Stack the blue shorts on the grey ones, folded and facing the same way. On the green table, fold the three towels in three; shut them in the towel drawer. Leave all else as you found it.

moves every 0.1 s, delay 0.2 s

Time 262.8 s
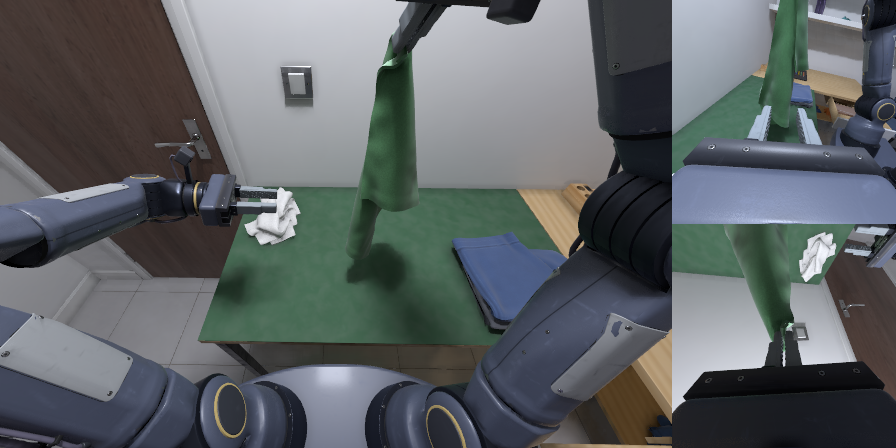C549 R520523348476576560404492472003e572540284 L469588342598516512513490401036e415540268 E500549

L519495502493509495497e495510522
L519495502493508495500
L517496502494508495496
L518495502494508495500
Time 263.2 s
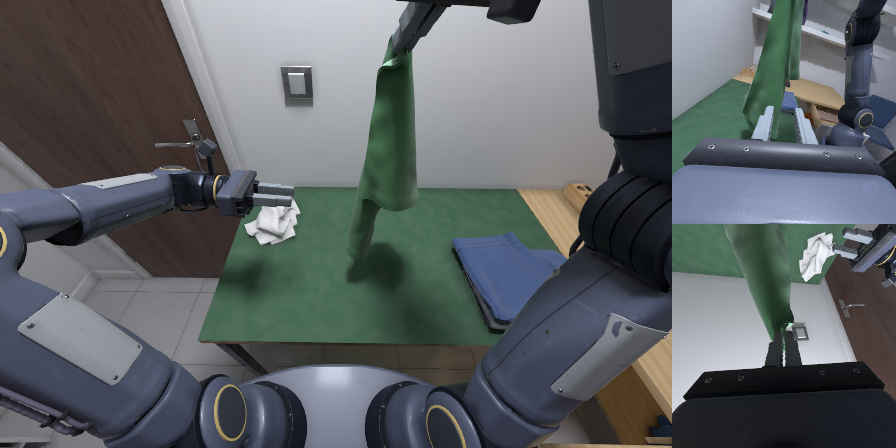C549 R520523348476576560404492472003e572540284 L478586344600509497499480402029e413543277 E500549

L519495503493508495497
L518495503493508495500
L518496502494507495500
L519497499497505497500
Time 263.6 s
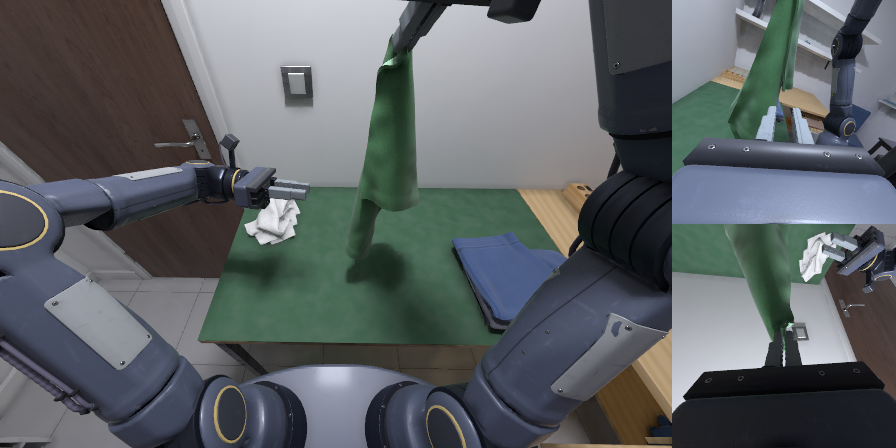C549 R520523348476576560404492472003e572540284 L485585346599501485486471406022e413547287 E500549

L519497496
L519498494
L519499494500499500503
L519499494
